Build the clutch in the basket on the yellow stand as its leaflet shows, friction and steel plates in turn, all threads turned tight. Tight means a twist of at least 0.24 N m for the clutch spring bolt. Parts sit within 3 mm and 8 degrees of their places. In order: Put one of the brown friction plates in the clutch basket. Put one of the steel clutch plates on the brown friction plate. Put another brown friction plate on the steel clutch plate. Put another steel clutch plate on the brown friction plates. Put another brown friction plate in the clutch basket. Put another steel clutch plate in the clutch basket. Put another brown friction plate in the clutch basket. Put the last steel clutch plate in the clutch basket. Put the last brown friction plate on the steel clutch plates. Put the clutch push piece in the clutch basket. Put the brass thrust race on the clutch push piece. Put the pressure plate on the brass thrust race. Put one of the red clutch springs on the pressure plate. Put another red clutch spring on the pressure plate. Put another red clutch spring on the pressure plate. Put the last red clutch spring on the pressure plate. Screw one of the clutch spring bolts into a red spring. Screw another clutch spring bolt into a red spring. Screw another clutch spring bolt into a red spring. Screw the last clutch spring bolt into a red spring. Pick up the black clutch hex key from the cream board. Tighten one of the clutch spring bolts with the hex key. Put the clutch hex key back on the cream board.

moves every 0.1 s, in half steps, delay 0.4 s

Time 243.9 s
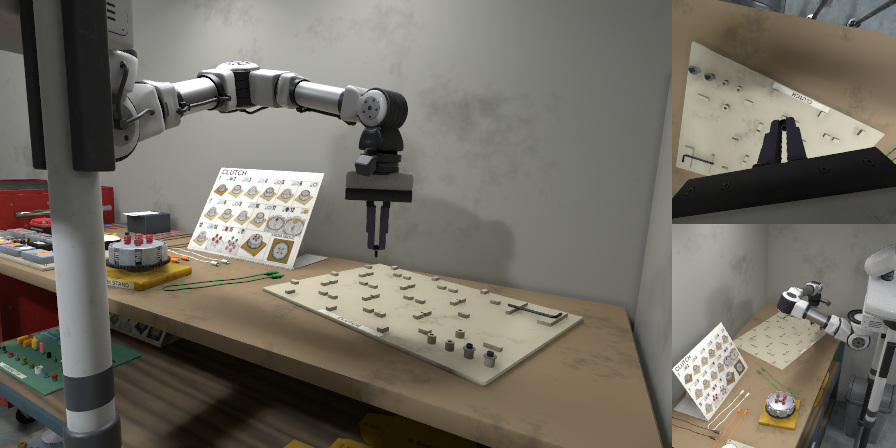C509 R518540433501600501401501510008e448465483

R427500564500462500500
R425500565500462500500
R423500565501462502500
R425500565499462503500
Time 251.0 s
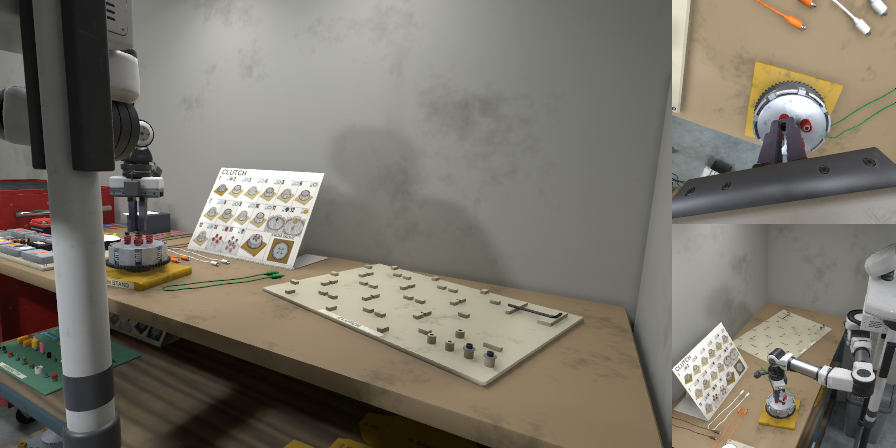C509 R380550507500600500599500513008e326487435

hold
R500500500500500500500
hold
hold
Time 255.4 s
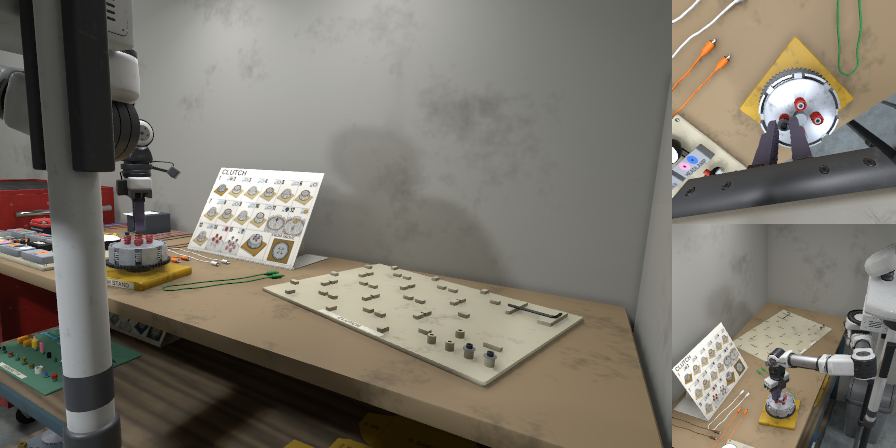C509 R380549506501600501555500417016e329469435

R499500498500546500500
R500500500500586500500
R500500500501606502500e494522500
R500500500503610501500
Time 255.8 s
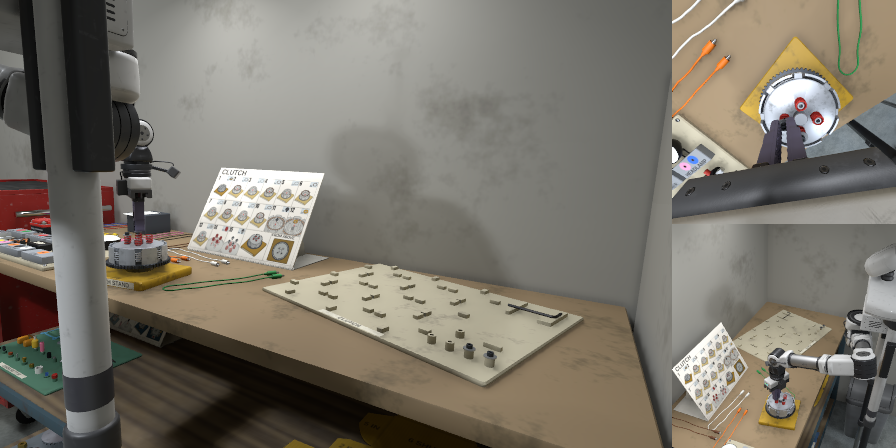C509 R380549506501600501555500417009e329469435

R500500500502612499500
R501500502502612499500
R501500502502610499500
R501500504502610499500
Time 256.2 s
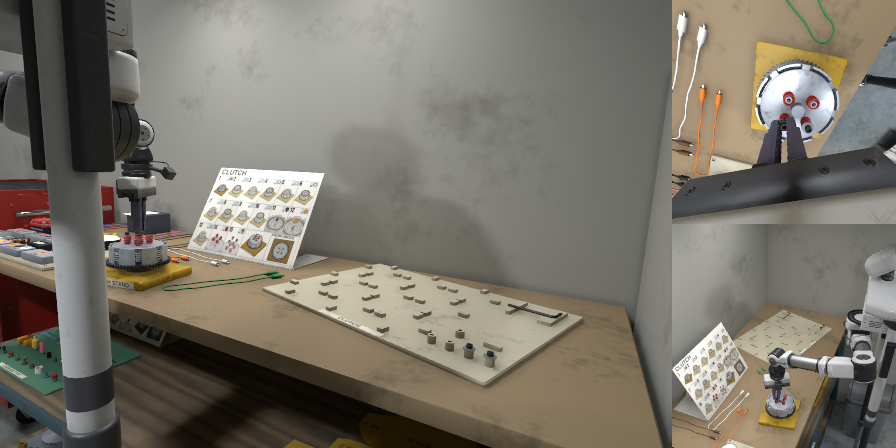C509 R380549506500600501494501400009e328472435

R501500504502610499500e496520499
R501500504502610499500
R502498506502612499500
R504498505504612499500
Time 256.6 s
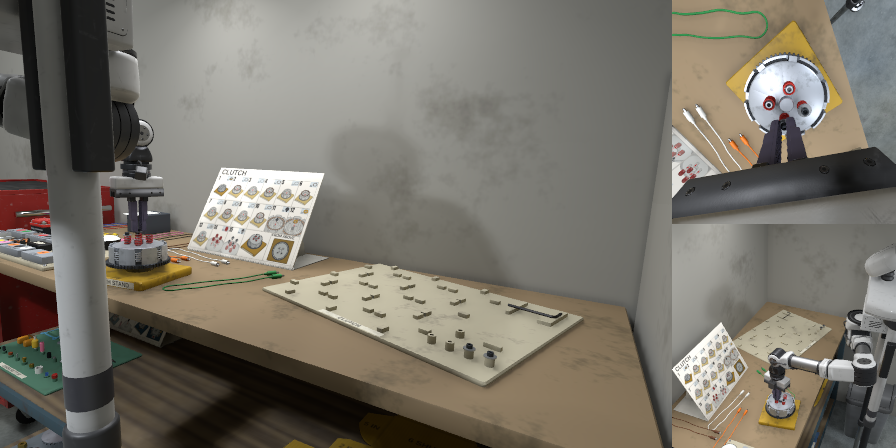C509 R380549506501600501429501429009e327475434

R504498505504610499500
R504498505503610497500
R506498504501612497500e499518503
R506498504502612499500
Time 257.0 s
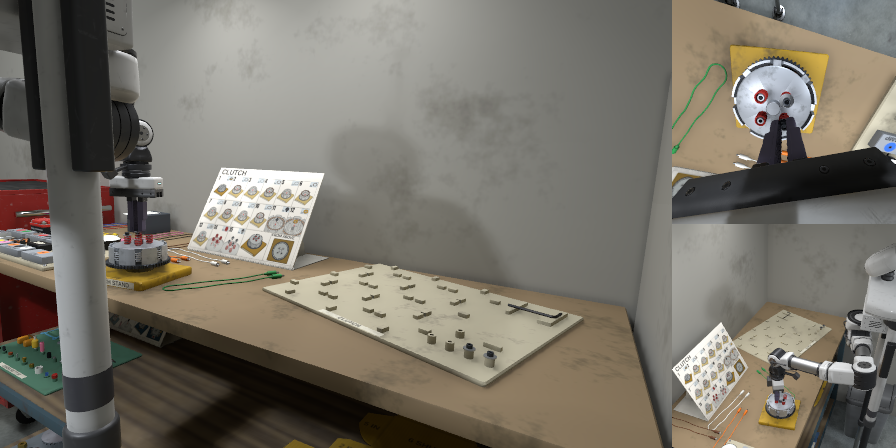C509 R380550506500600500401500515009e327479434

R508498504501610497500
R508498504501610497500
R507498502501612497500
R507498502501612497500
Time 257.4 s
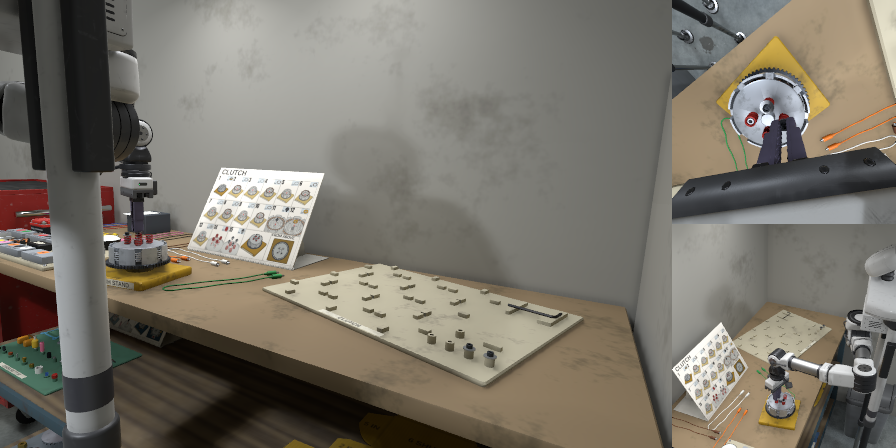C509 R379550506500600500444500583009e326481434

R509498501501610497500
R508498499501610497500
R508498499501612497500
R508498499501612497500
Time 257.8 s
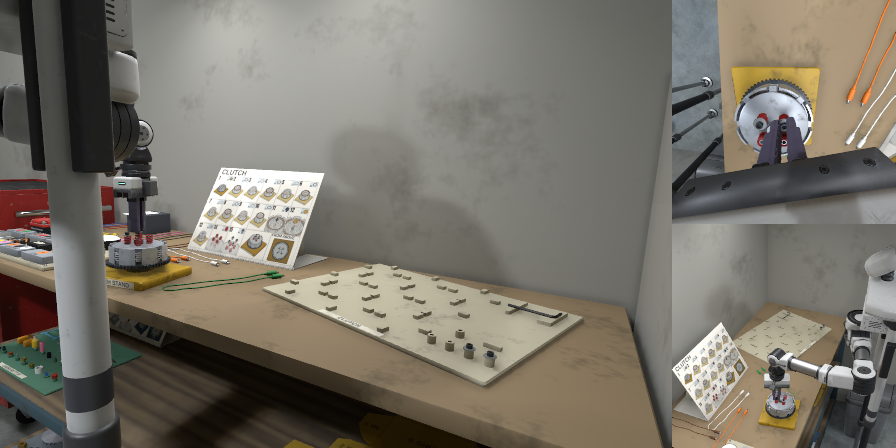C509 R379550506500600500523500597009e326484434

R506498498499612498500e497514499
R506498498499612498500
R506498498499610498500
R506498498499602498510
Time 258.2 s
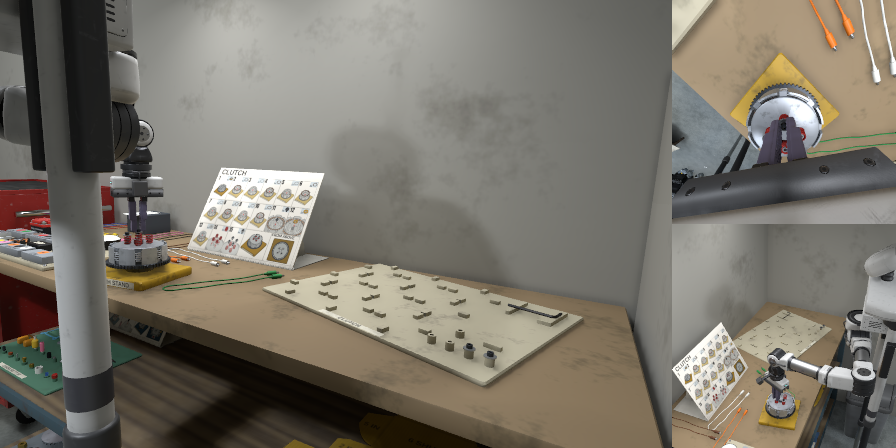C509 R380550507500600501587500549009e326485434

R504498499499566498507
R504500499
hold
hold
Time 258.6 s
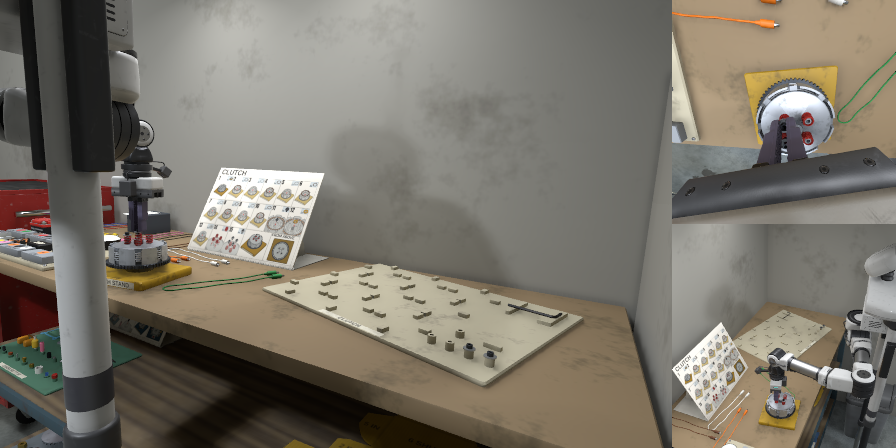C509 R380550507500600501595500470009e326488435

hold
R500500500500500500500
hold
hold
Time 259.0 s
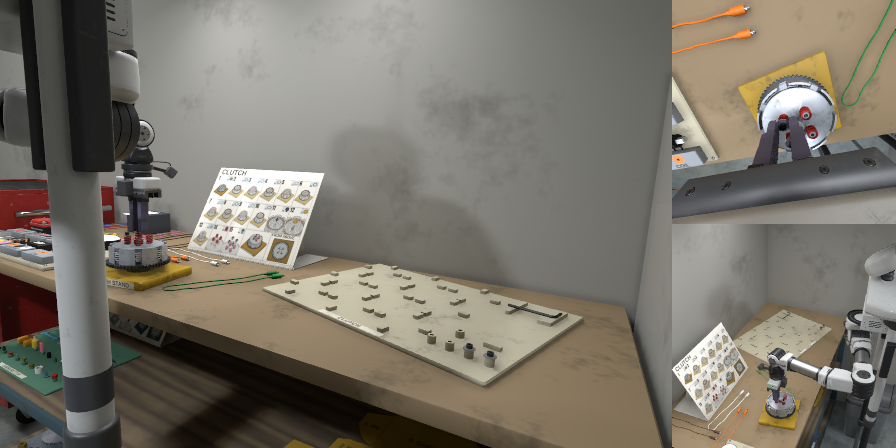C509 R380550506501600500588500452016e326488435

R500500500500454500500
R500500500500408500500
R500500500500390500500e499496498
R500500500500390500500
R500500500497390499500
R500500500497390499500
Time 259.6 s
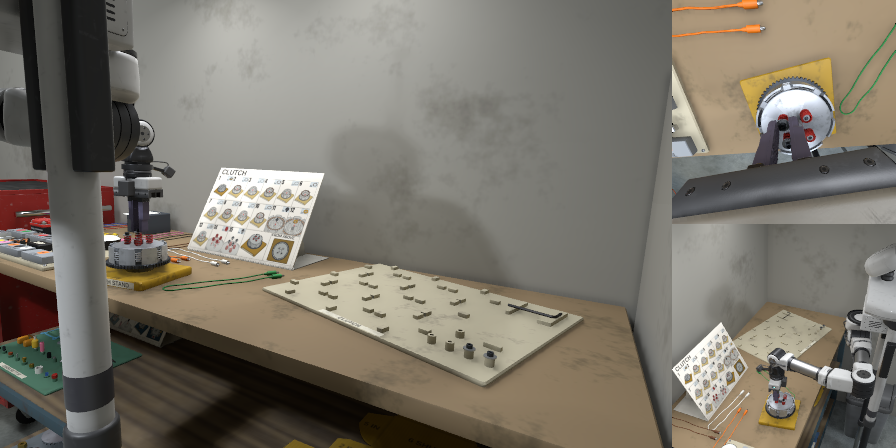C509 R380550506501600500596499473016e326488435

R500500500500390500500
R500500500500388500500e499494496
R500500500500388500500
R500500500499390498500
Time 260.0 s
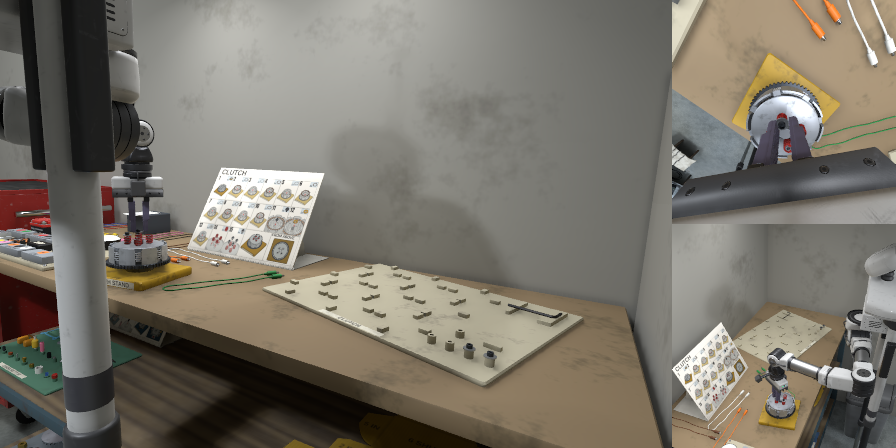C509 R380550506501600500585499553016e326486435

R500500500499390498500
R499500498498390501500
R500500500498390501500e500494500
R500500500500390500500
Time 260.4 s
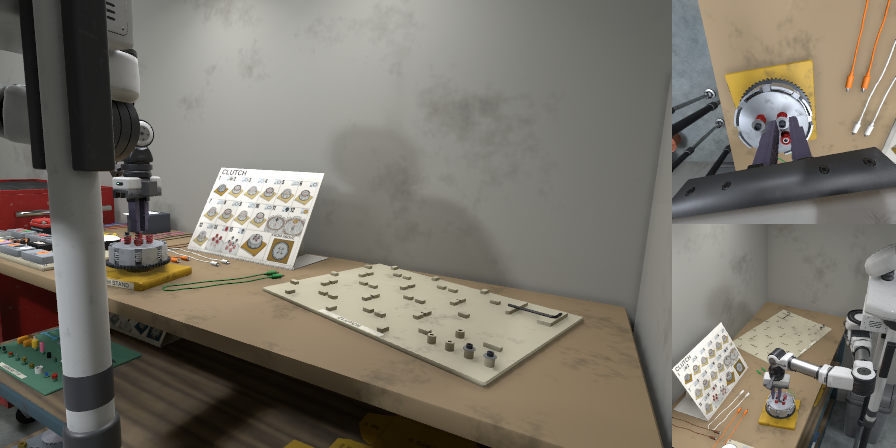C509 R380550506501600501518499598016e326485434

R500500500500390500500
R500498500499388498500
R500498500499388498500
R498500501500390500500
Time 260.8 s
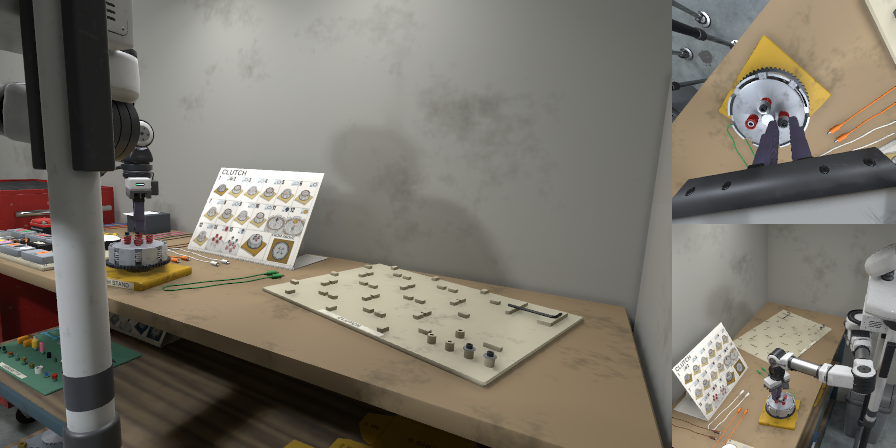C509 R380550506501600501440500580016e326483434

R500502500498390501500
R500500500498390501500
R500500500500390500500e502490499
R500500500500390500500
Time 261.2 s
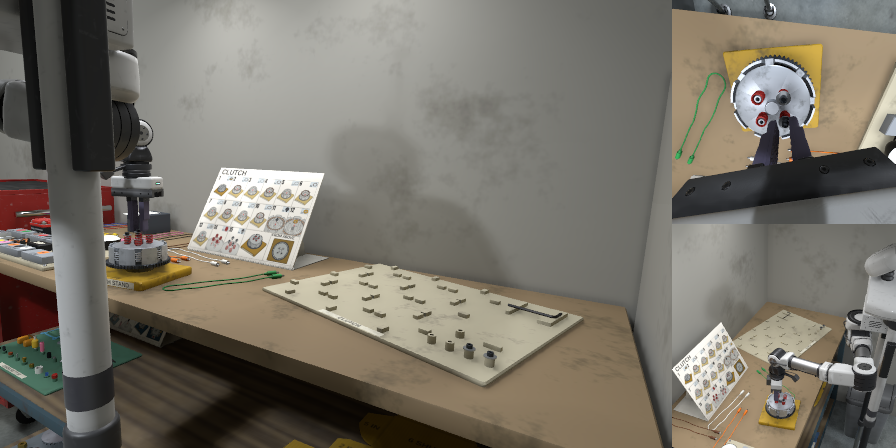C509 R380549506501600501400501510016e326480434

R500500500500390500500
R500498500500390500500
R500500500499388498500
R500500500497388499500
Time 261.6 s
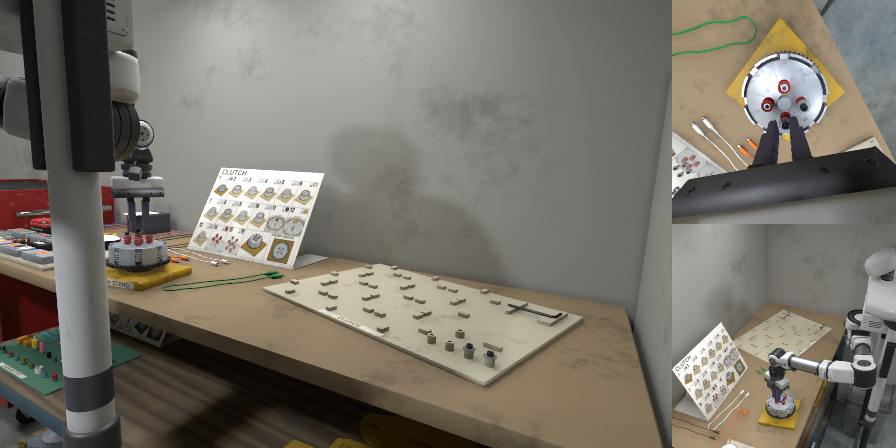C509 R380550506501600501425501434016e327477434

R500500500498390501500e503486503
R500500500500398500500
R500500500500436500500
R499500498500476500500
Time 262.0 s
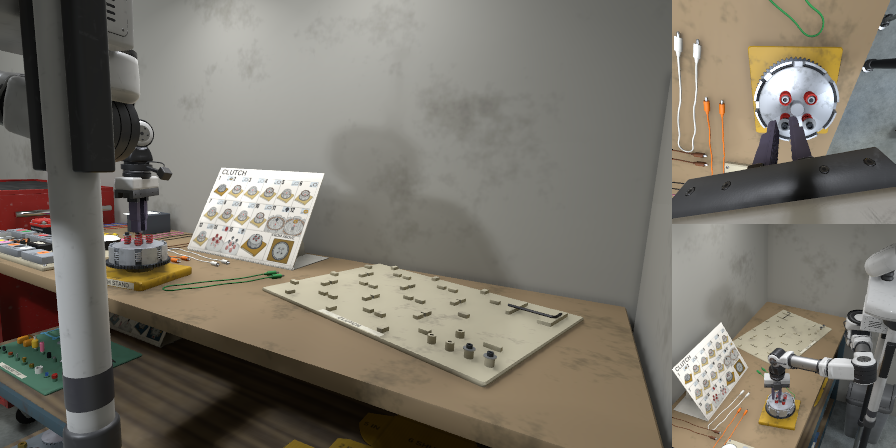C509 R380550506501600501499501400016e328473435

R500500500
R500500500500500500484
R500500500
hold
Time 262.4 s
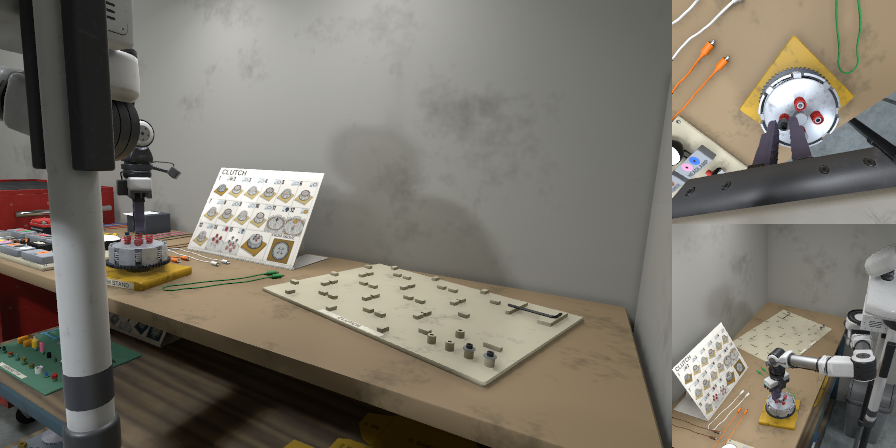C509 R380550506500600501553501416016e329470435

hold
R500500500500508500500
R500500500500546500500
R500500500500588500500
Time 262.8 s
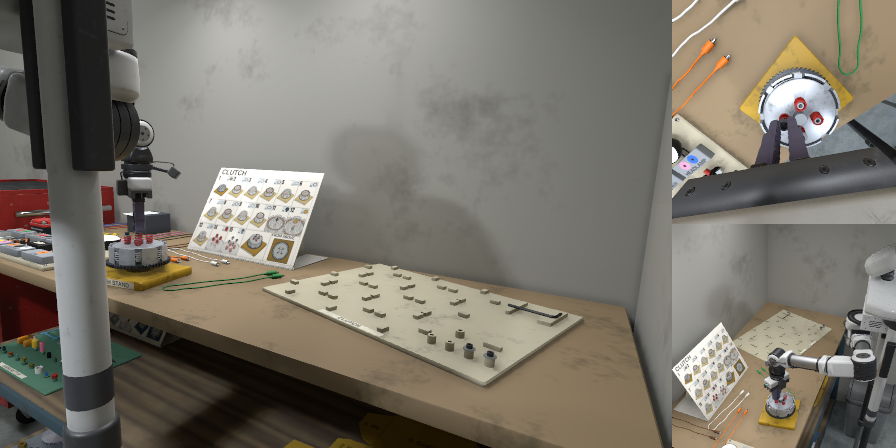C509 R380550506500600501555501417009e329470435

R500500500500606500500
R500500500500610500500
R501500502502612499500
R501500502502610499500e495522498
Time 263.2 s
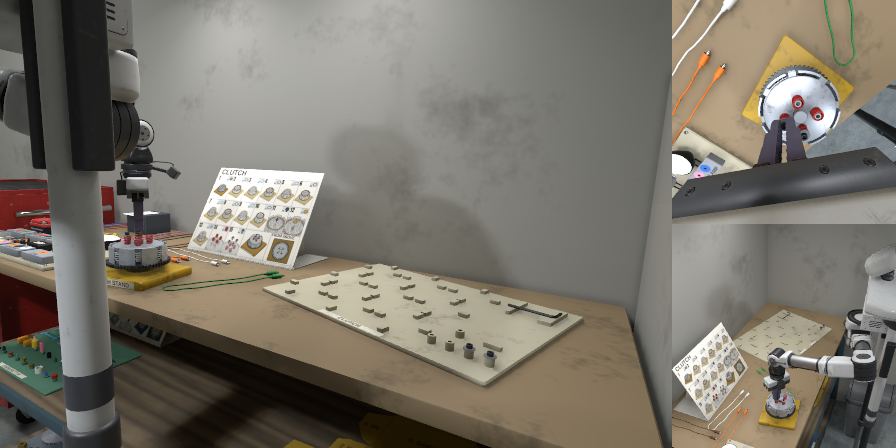C509 R380550506500600501534501406008e329471435

R501500502502610499500
R501500504502610499500
R501500504502612499500
R501500504504612499500
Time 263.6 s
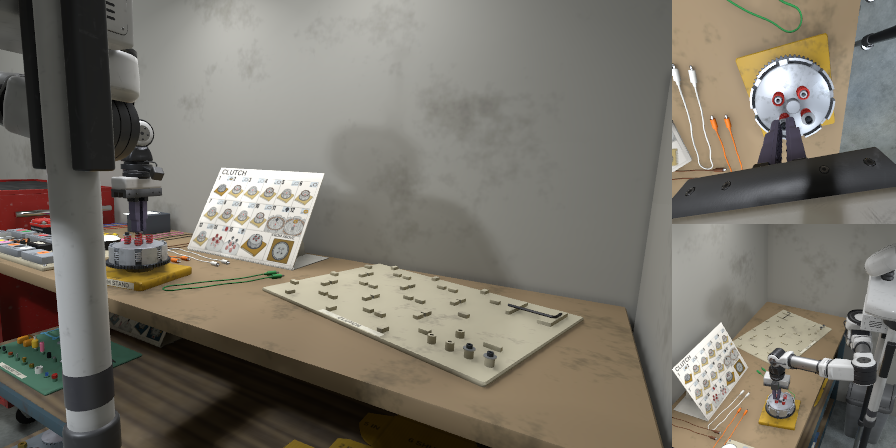C509 R380550506501600500464501407008e328474435

R503500503504610499500
R504500505502610499500e496520499
R504500505502612499500
R504500505501612497500
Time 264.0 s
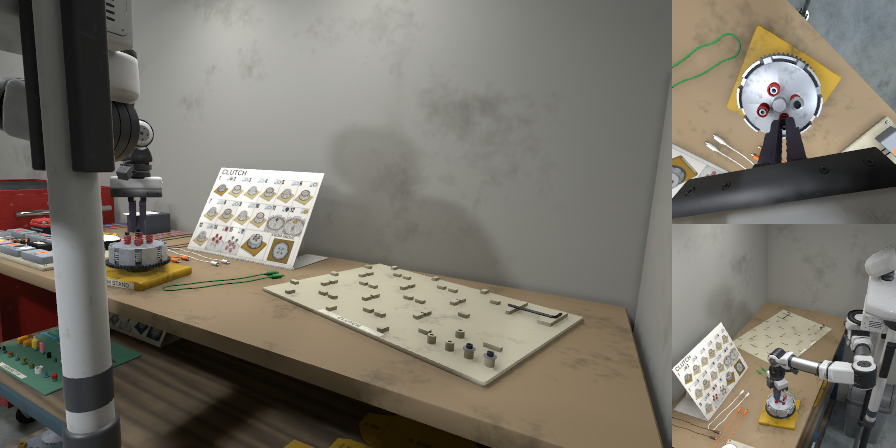C509 R380550506500600500407500464008e327478434

R506500504501610497500
R506500504503610497500
R508500504503612497500
R508500504502612499500
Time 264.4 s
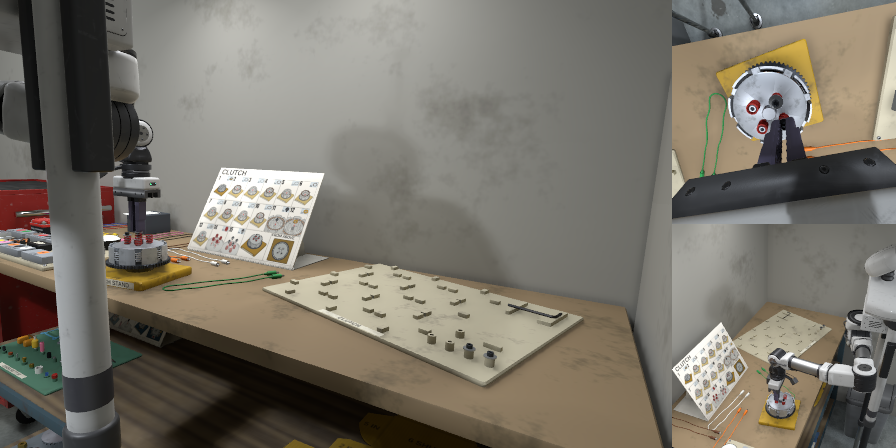C509 R380550506500600500415500553007e326481434

R507500502502610499500
R507500502501610497500
R507500502501612497500e498520501
R508500499501612497500
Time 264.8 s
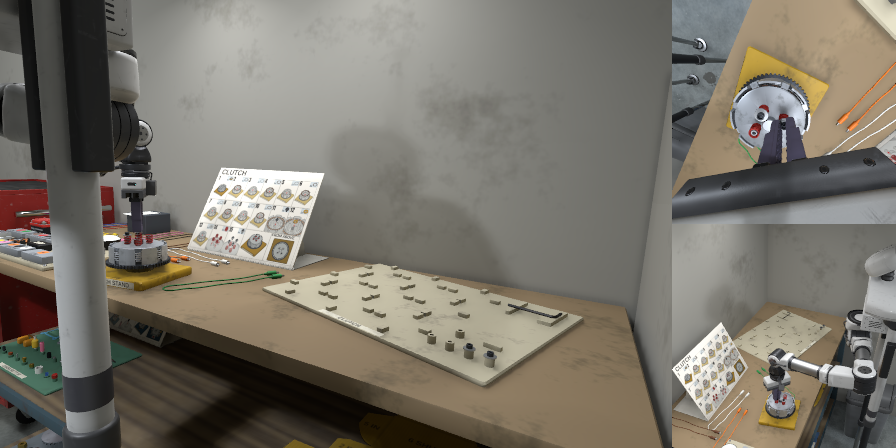C509 R379550506501600500482500598007e326483434

R508500499499612498500
R506500500499612498500
R506500500499610498500
R506500498499610498500
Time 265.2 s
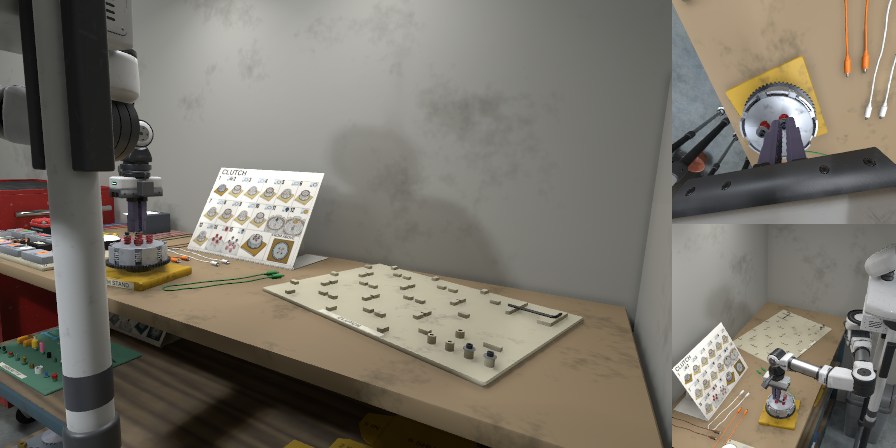C509 R379550506500600501560499580007e326485434

R506500498499610498500
R506500498499604498510
R504500499500566500508
R504500499500524500500
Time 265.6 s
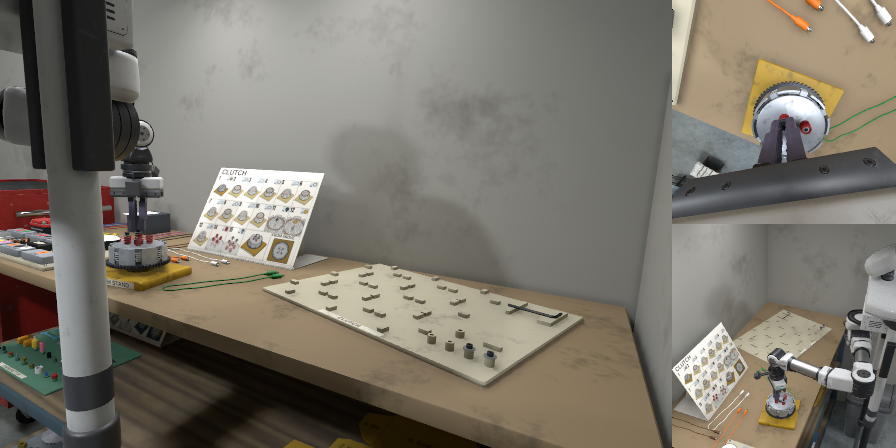C509 R380550507500600500598500520007e326487435

hold
hold
hold
hold
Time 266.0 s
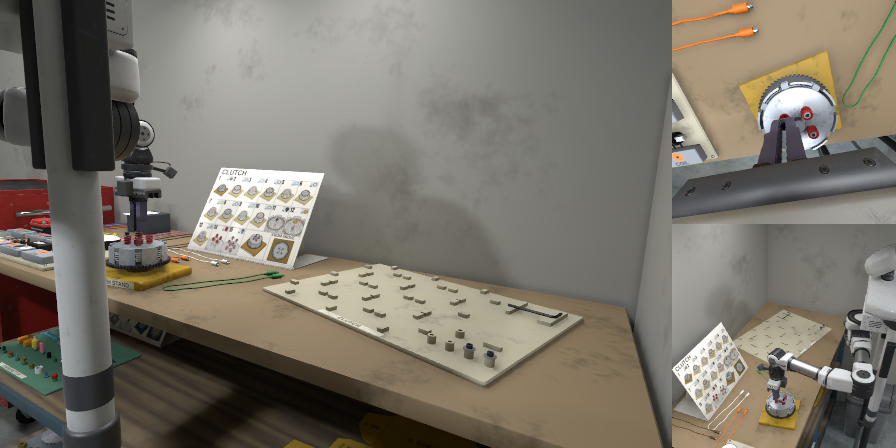C509 R380550506500600501588501452007e326488435

hold
hold
hold
hold
R500500500499454498500
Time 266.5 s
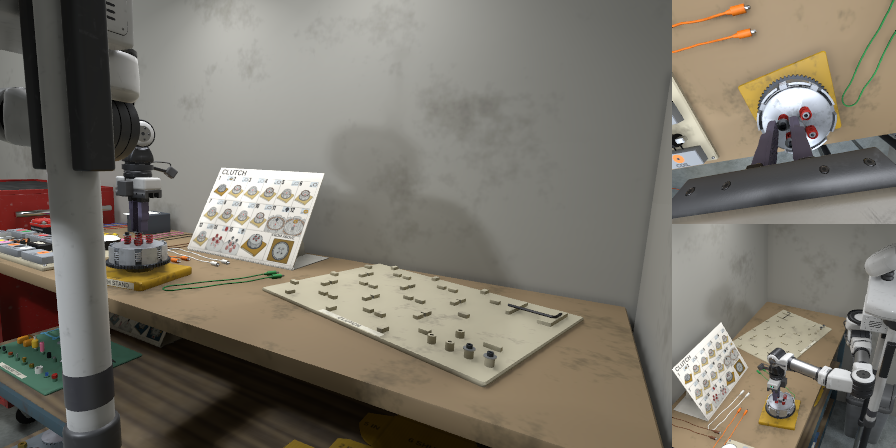C509 R380550506500600500588500452017e326488435

R500500500499408498500e499504498
R500500500500392500500
R500500500500390500500
R500500500500390500500
R500500500498390501500
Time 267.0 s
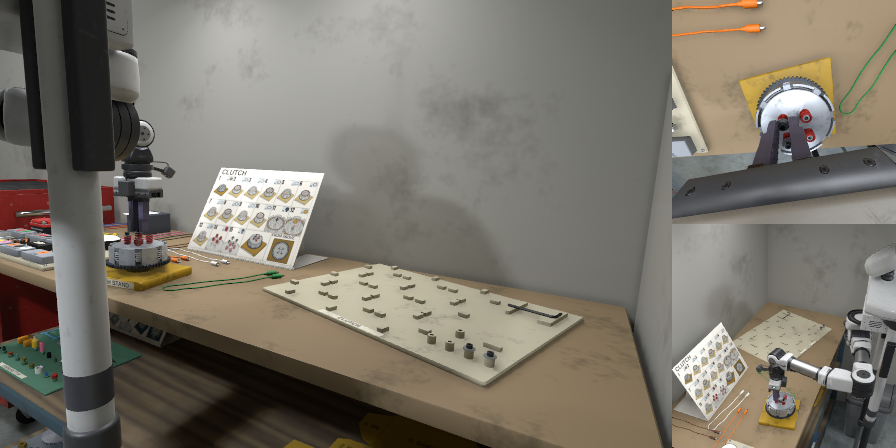C509 R380550506501600500596499474015e326488435

R500500500498390501500
R500500500500390500500
R500500500499390498500
R500500500499388498500e499502498
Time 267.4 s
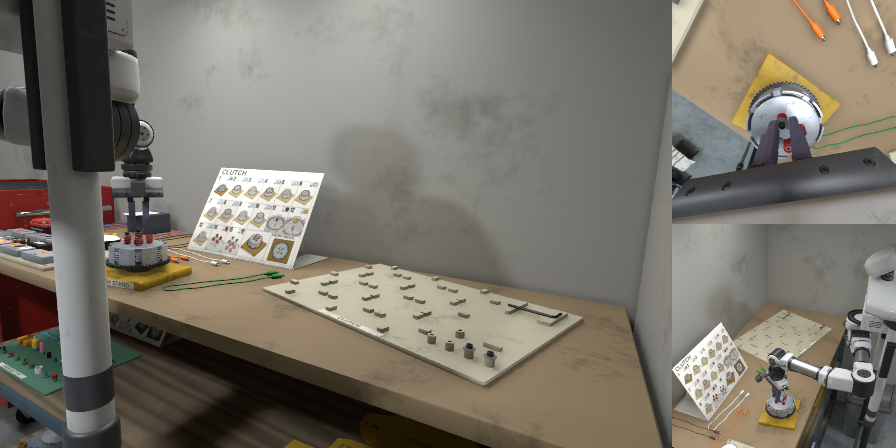C509 R380550506501600501585499553015e326487434

R500500500500388500500
R500502500500390500500
R499500498498390501500
R499500498497390499500
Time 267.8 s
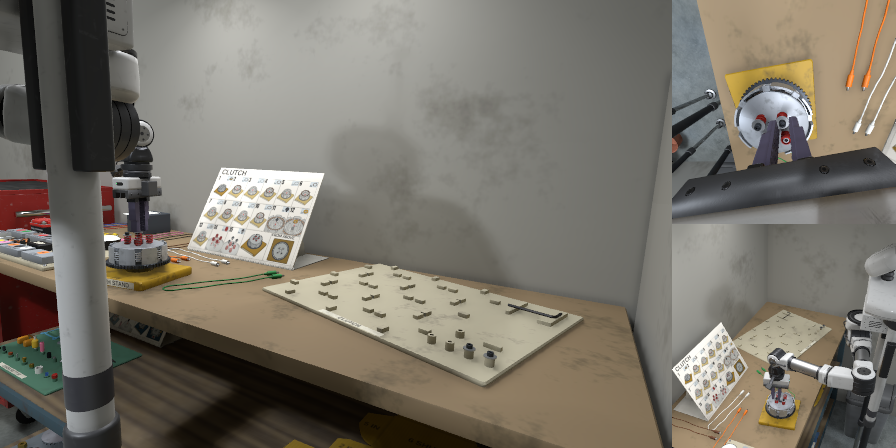C509 R380550506501600501519499598015e326485434

R500500500500390500500
R499500503500390500500
R500500500500390500500
R500500500500390500500
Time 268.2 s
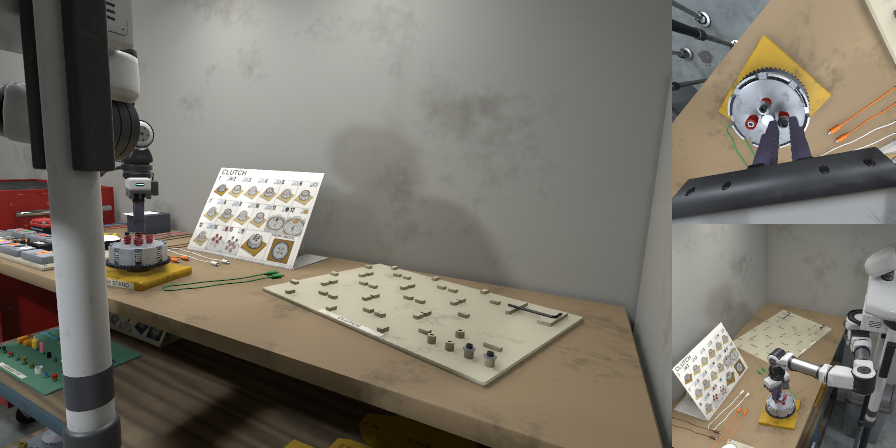C509 R380550506501600501440500580015e326484434

R500500500500390500500
R500500500499390498500
R500500500499390498500e503492501
R500500500498388501500
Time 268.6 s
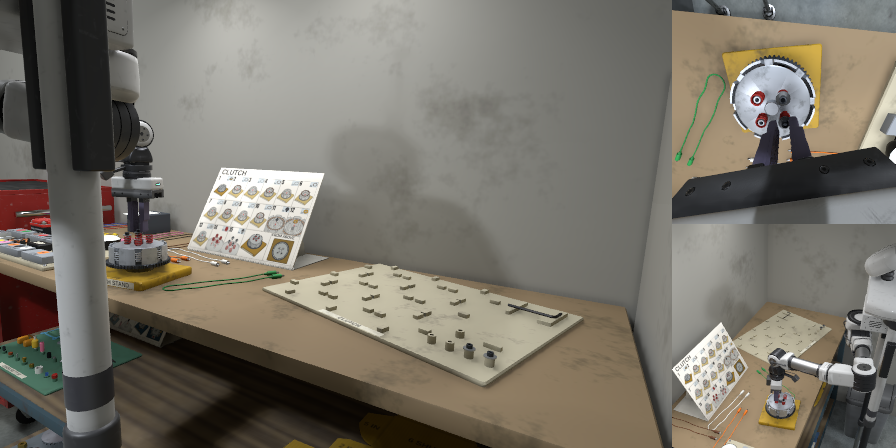C509 R380550506501600501401501511015e326481434

R500500500498388501500
R500500500500390500500
R500500500500390500500
R500500500500390500500e502490499
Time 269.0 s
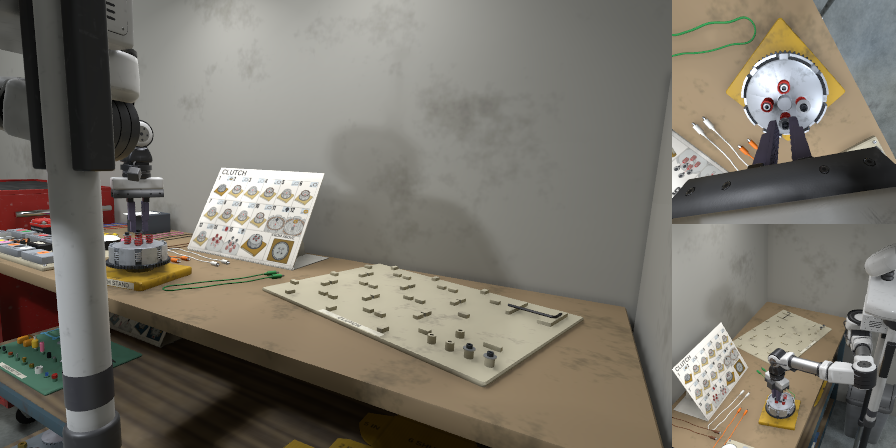C509 R380550506501600501418502442015e327478434

R500498500497390499500
R500498500497398499500
R500500500500436500500
R500502500500476500500
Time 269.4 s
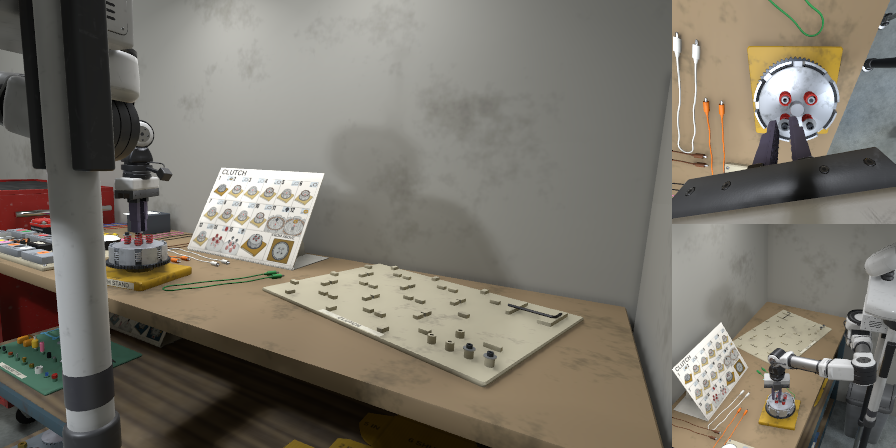C509 R380550506500600501487501401015e328474435

hold
R500500500500500500484
hold
hold
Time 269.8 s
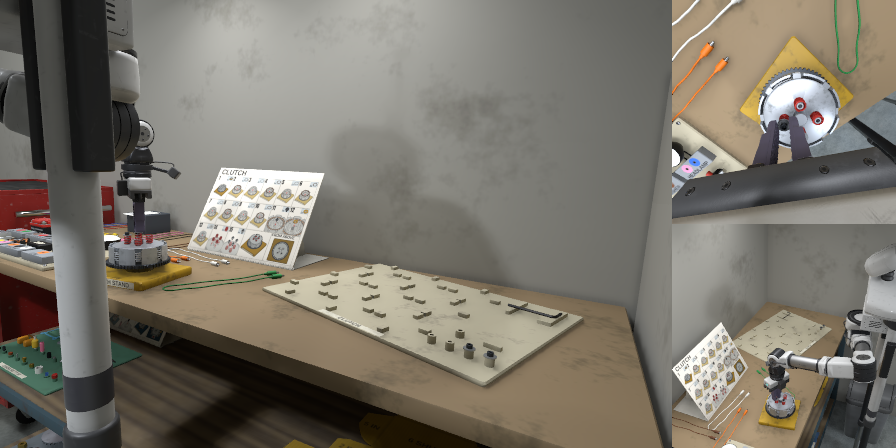C509 R380550506501600501554500416015e328472435

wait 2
R499500498
R499500498500508500500
R499500498500546500500
R499500498500588500500
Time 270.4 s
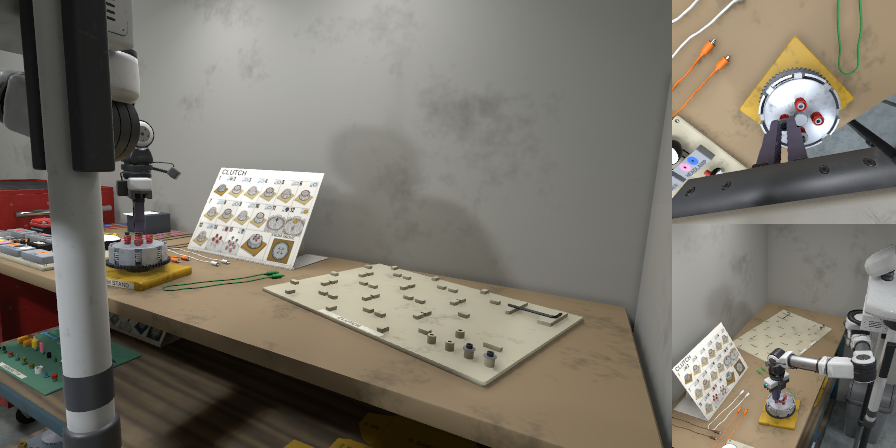C509 R380550506501600501555500416009e328471435

R500500500501608502500
R500500500503610501500
R500500500502610499500e495522498
R501500502502610499500
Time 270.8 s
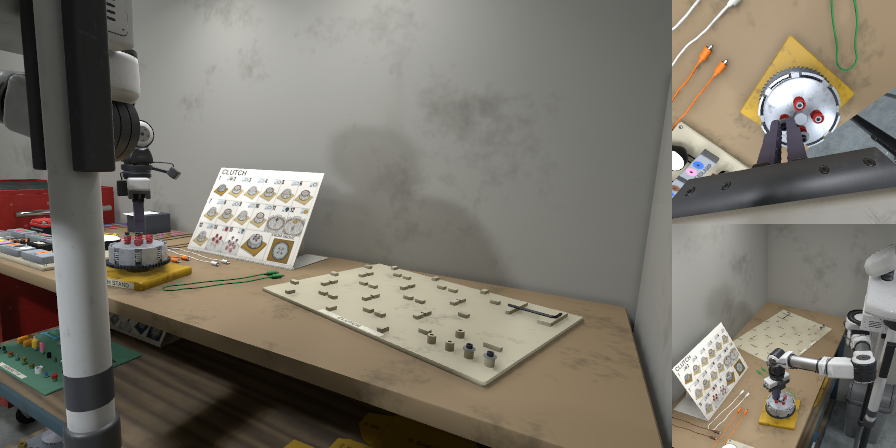C509 R380550506501600501542500409009e328472435

R501500502502610499500
R501500504502612499500
R501500504502612499500
R501500504502610499500
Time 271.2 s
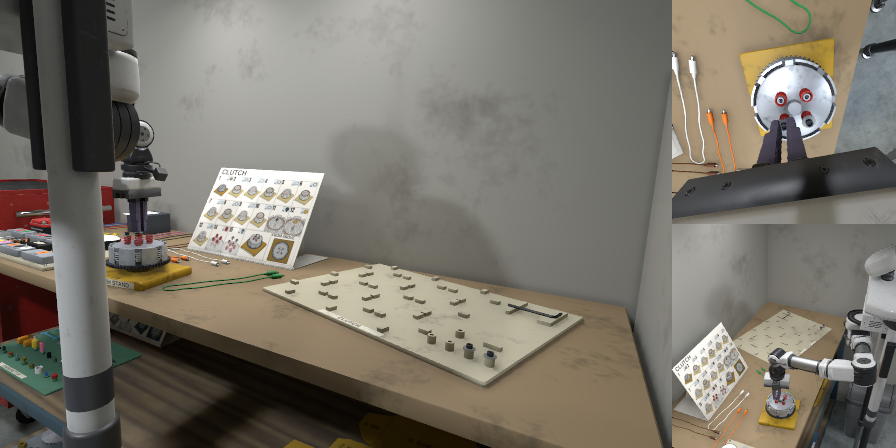C509 R380550506500600501473501404009e327476434

R502500506504610499500
R504500505504610499500e498520501
R504498505504612499500
R504498505501612497500
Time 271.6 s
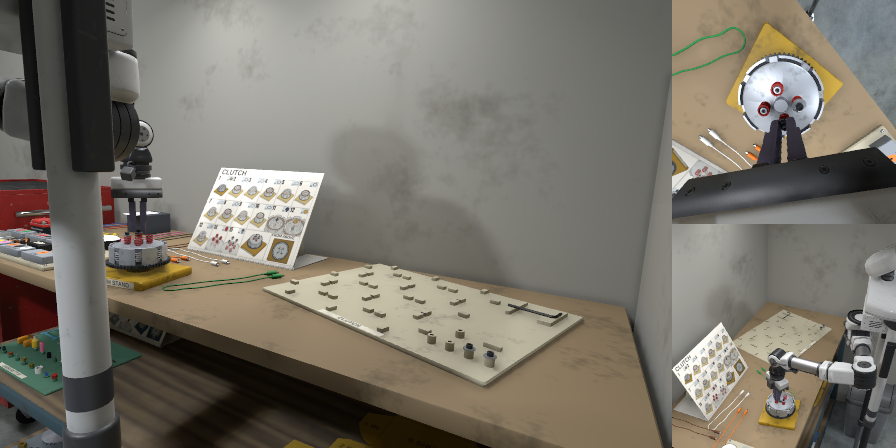C509 R380550506501600500411501455009e327479434

R506498504501610497500
R506498504503610497500
R508498504503612497500
R508498504502612499500
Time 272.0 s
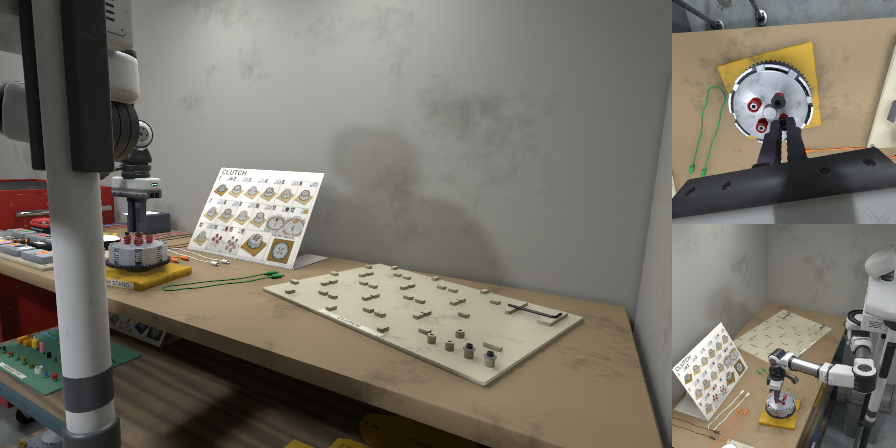C509 R380550506500600501410500544009e326482434

R508498504502612499500
R509498501501610497500
R509498501501610497500e498518501
R508498499501612497500
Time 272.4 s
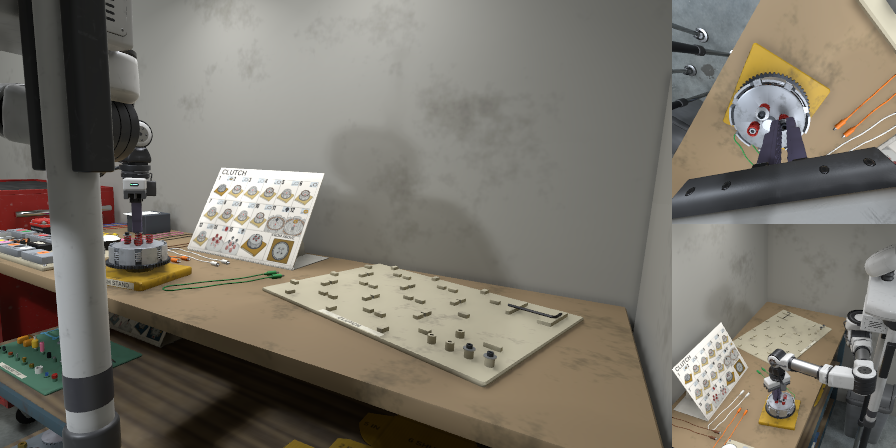C509 R379550506501600500462500593009e326484434

R508498499501612497500
R508498499499612498500
R508498497499610498500
R506498498499610498500
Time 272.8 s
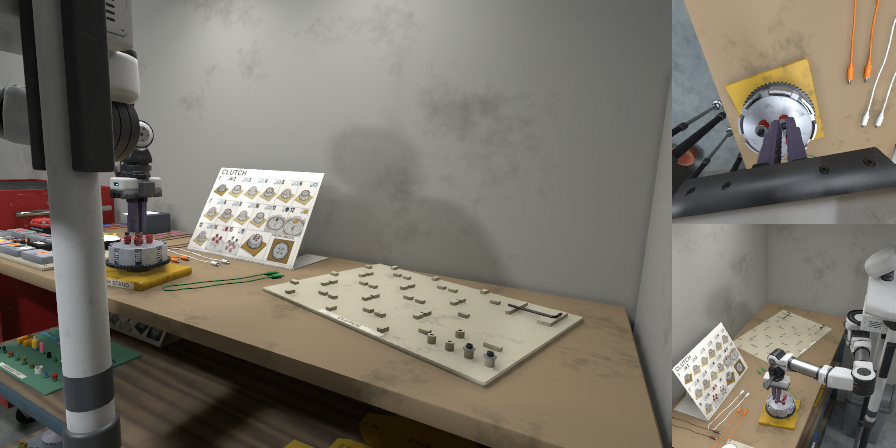C509 R379550506500600500542500591009e326486434

R506498498499612498500
R506498498499604498510
R504498499499564498507
R504500499499524498500
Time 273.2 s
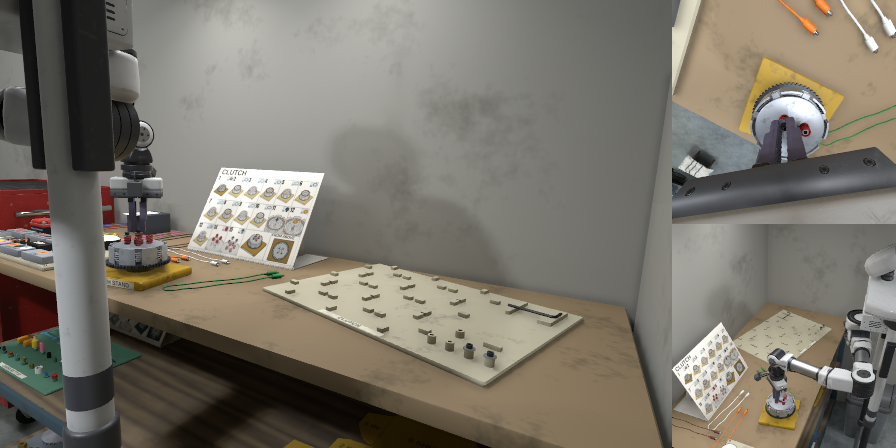C509 R380550507500600501598500520009e326487434

hold
hold
hold
hold
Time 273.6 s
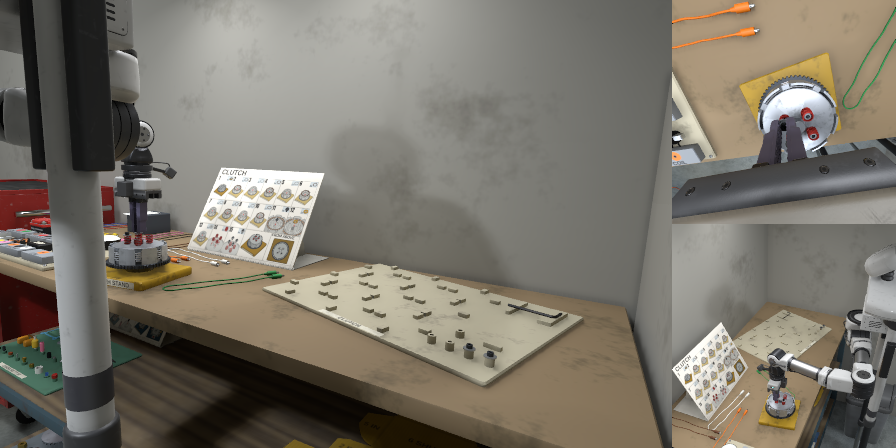C509 R380550507500600501588500453009e325488435

hold
R500500500500456500500e500504500
R500500500500414500500
R499500498498400501500
R499500498498398501500
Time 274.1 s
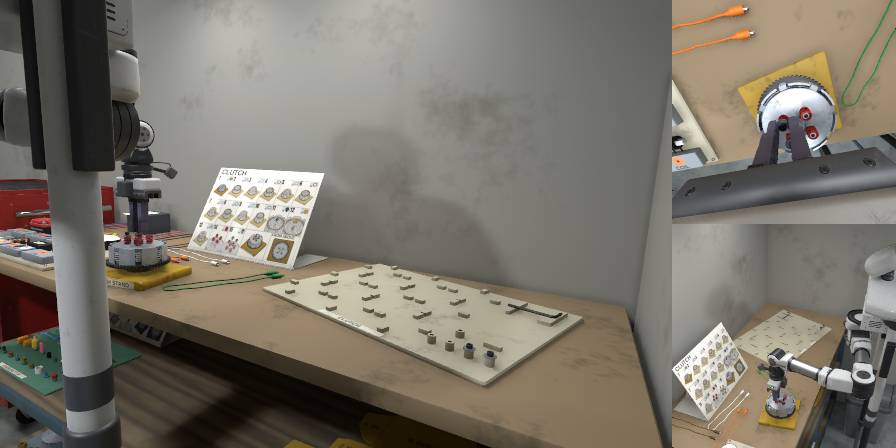C509 R380550506501600500587499451016e326488435

R500500500500398500500
R500500500500398500500
R500500500499398498500
R500500500499398498500e499502498
